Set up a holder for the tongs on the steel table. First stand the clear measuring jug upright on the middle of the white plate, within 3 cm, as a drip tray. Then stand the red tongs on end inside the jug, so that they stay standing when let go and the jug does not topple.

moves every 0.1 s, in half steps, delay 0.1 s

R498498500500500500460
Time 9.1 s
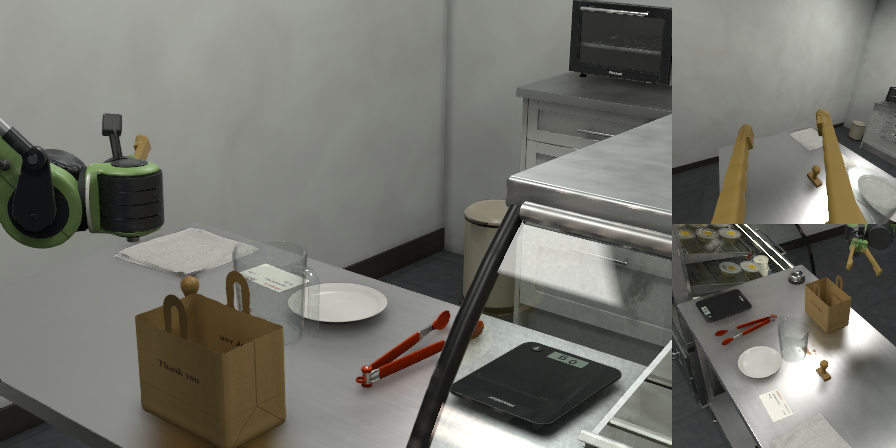C519 R414603627468506595591474532096e328513565

R500500504498500498460
R503504506496498496460
R507508507493496491500
R513514511488496485460
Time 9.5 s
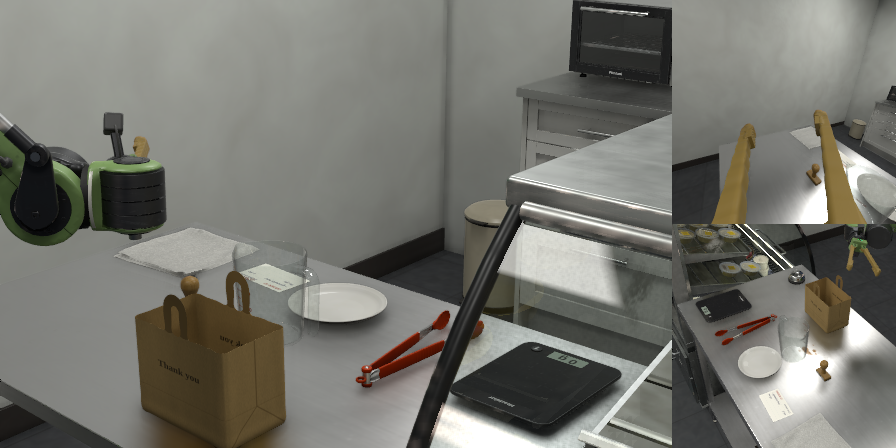C519 R415604627468509594590473533086e328513565

R520520514484494480466
R524524517479492476500
R528528517475492473500
R528528515475492473500
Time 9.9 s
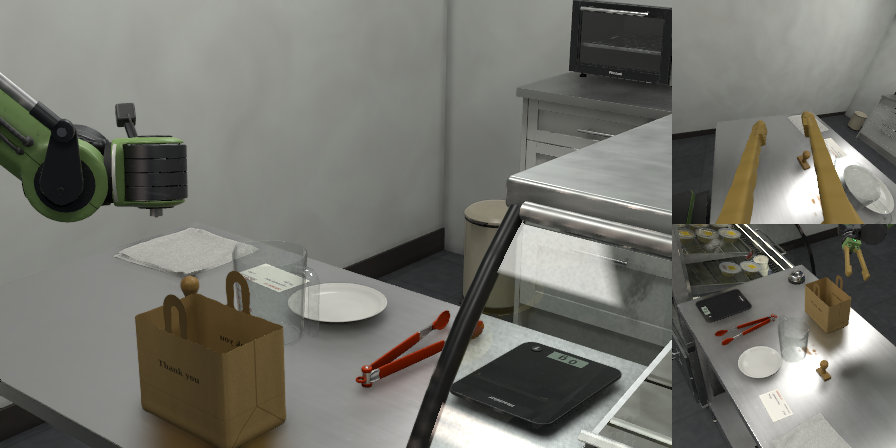C519 R420609630466526590583464542050e328513566

R528526517477492472500
R530528517477492472500
R528528517475492471500
R530526517475492471500
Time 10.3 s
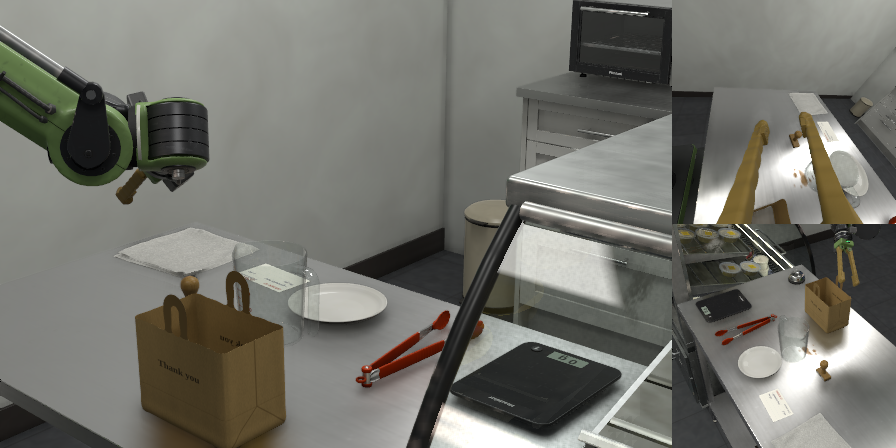C519 R427615633468549581571456555047e327513568

R530526517477492472500
R530526515477494472500
R530526515477492470500
R530526515475492471500
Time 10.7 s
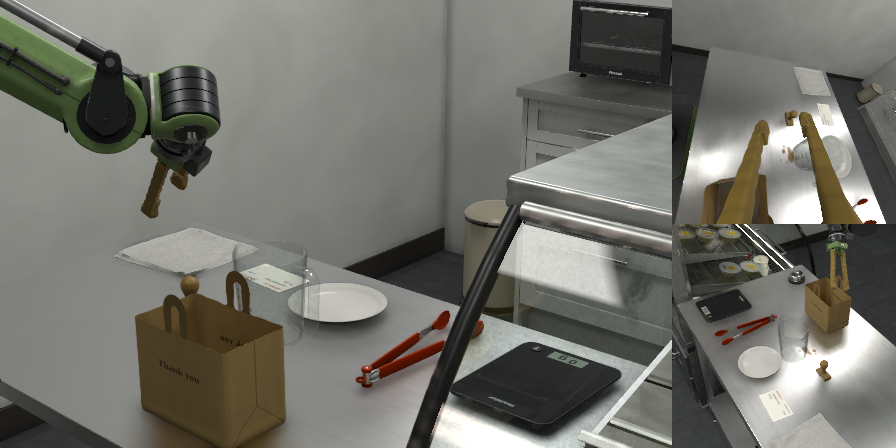C519 R434622636475569568558454567047e326513571

R532526517475492471500
R532526517477492470500
R532526517477492472500
R532524515477492472500
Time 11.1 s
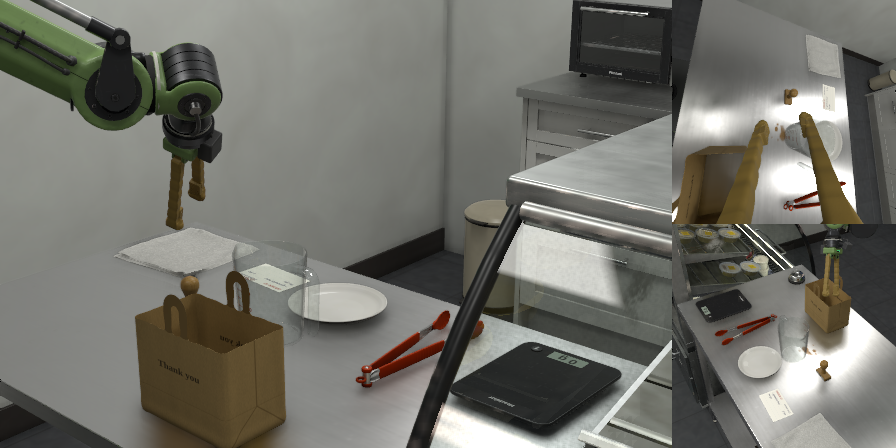C519 R441628640488584553543456579047e325512574

R530522515477492470500
R528522515477492470500
R530524515475492471500
R532524515475492473500
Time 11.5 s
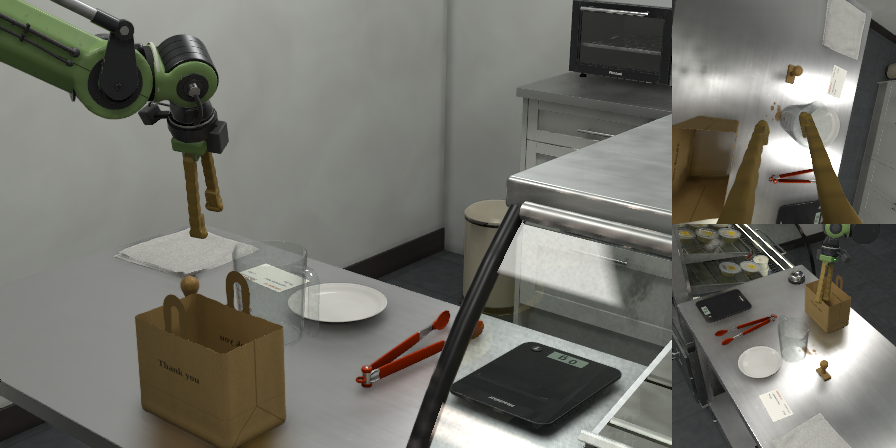C519 R448634642504593537528464589047e324513578

R530522515477492472500
R530522515477492470500
R530522513477492470500
R530522513477492472500
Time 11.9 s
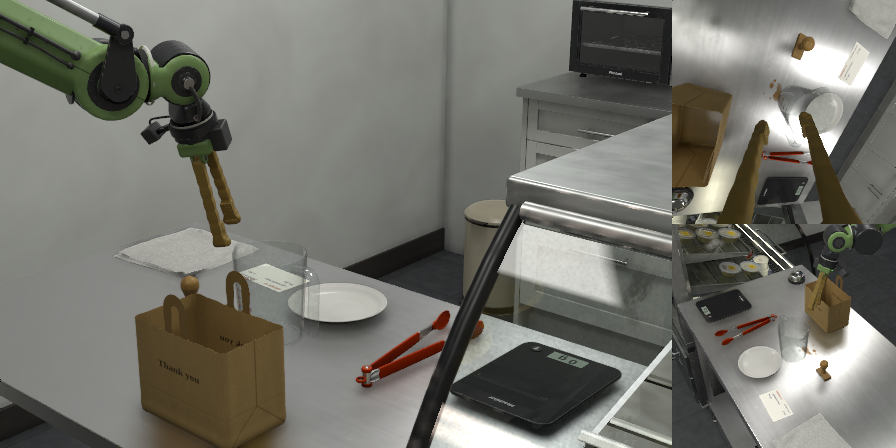C519 R455639645522595520516476596047e325514582

R530520513477492472500
R528520513477492470500
R524518513479492474500
R521516512482494480500
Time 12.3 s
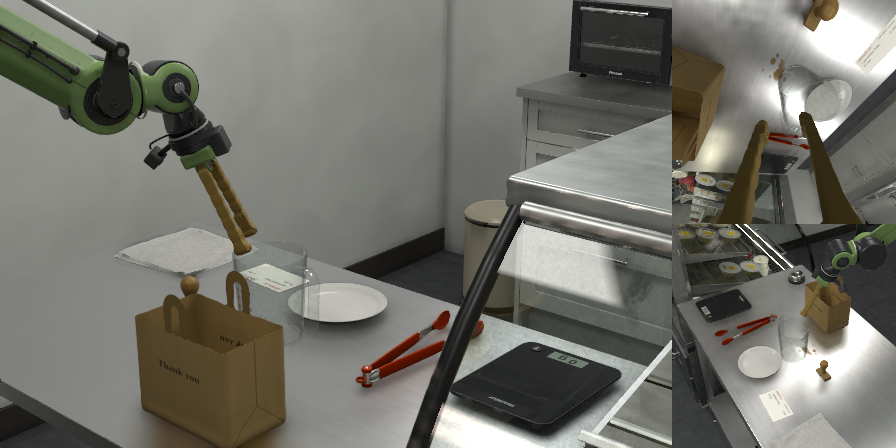C519 R462644648541591506506491599047e327515587

R515510508486496483500
R507506507491498489500
R502502504495498494500
hold
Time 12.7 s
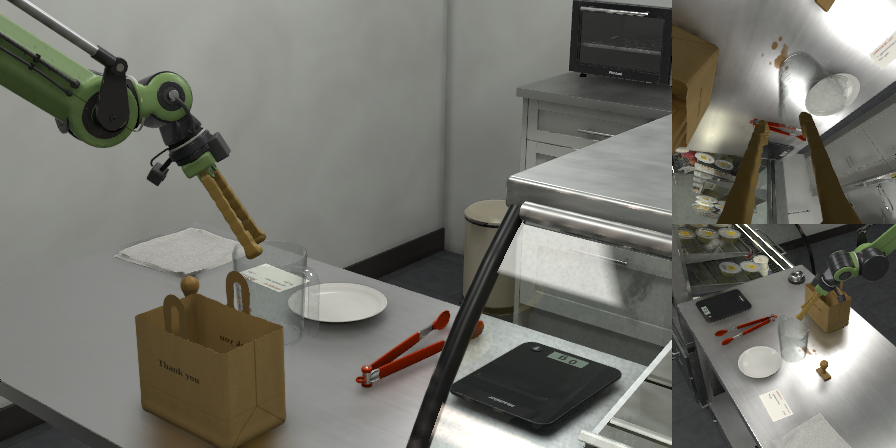C519 R465647649550587499503500600047e329517591

hold
hold
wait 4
R496498502
hold
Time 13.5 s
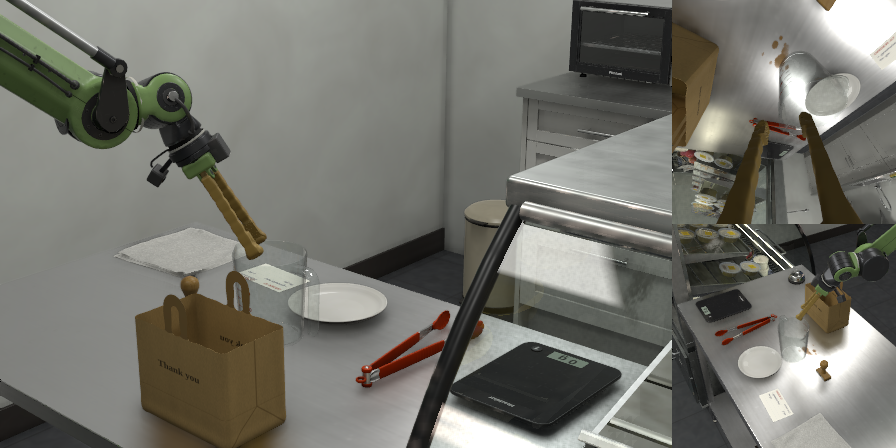C519 R465647649550587499502500600047e330517592

hold
R498500502
R500506502
R502516502
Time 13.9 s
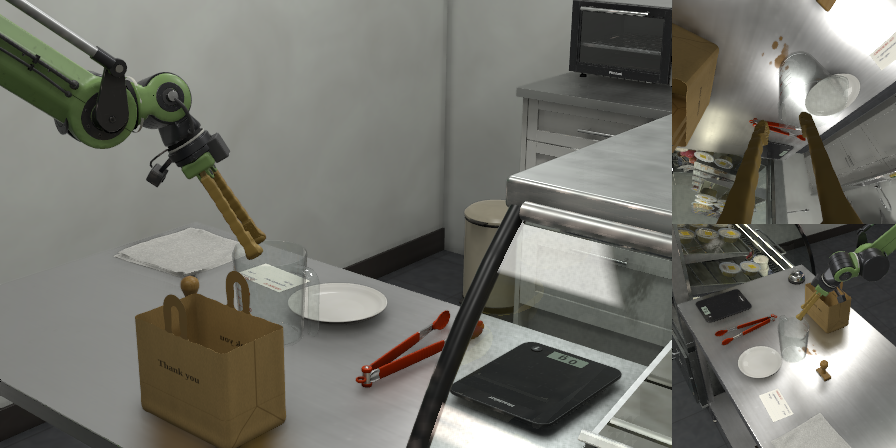C519 R465647649550587499502500600047e329517591

R506530501
R508542501
R510548501
R508546501
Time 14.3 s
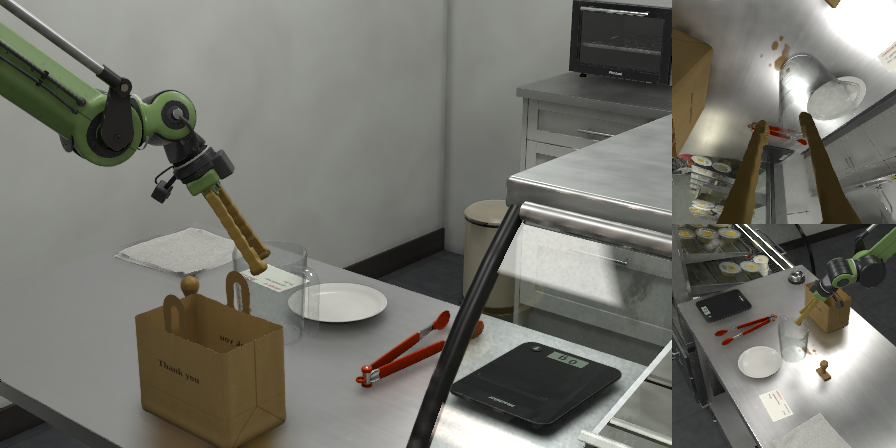C519 R467655649550586499502500600047e334519594

R506534501
R502520502
R500508502
hold
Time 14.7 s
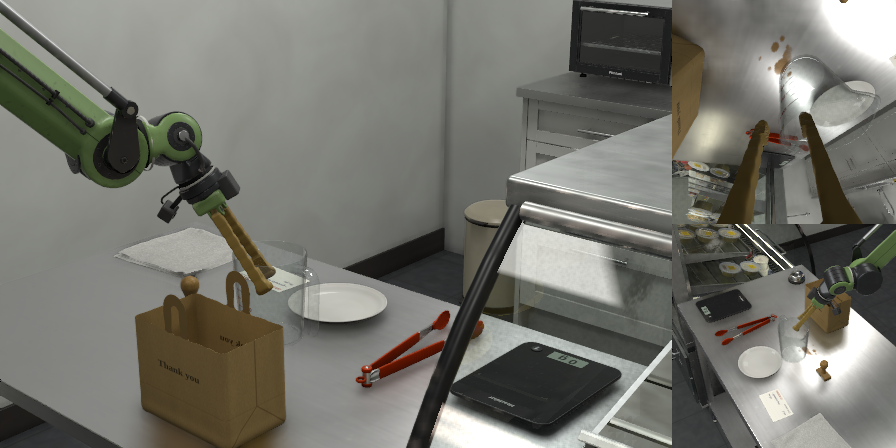C519 R468661649550586499502500600047e339522596

R498498500500500500460
R498498500500500500460
R498500502500500500460
hold
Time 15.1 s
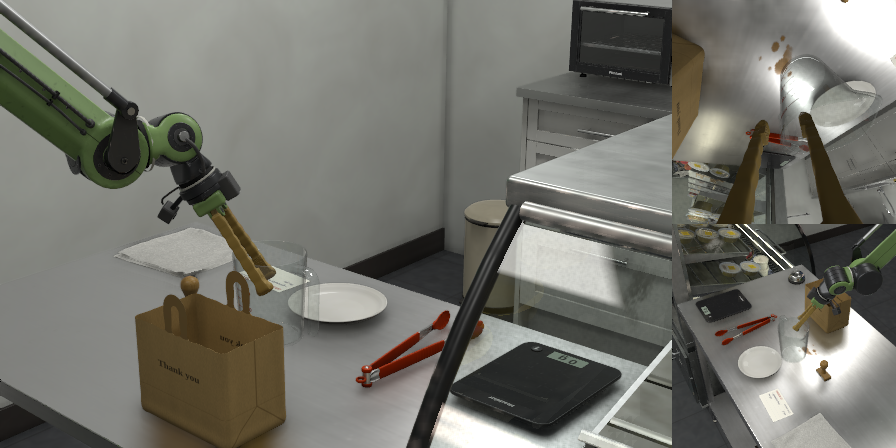C519 R469661649550586499502500600044e339523596

R496498502498500500460
hold
hold
hold
